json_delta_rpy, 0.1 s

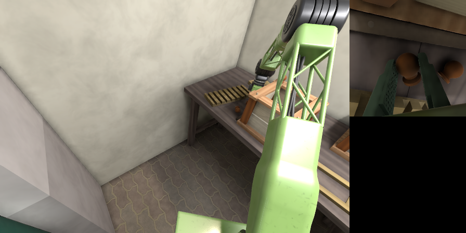R 886 -142 28, -24 9 -97, -91 32 26, 31. Base. Camera 20 208 723, 69 12 -71, 17 -99 0

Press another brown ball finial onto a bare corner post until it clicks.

{"arm": {"position": {"x": -0.4, "y": -0.1, "z": 20.5}, "rotation": {"roll": -0.3, "pitch": -0.1, "yaw": 0.0}, "grip": 0.18}}
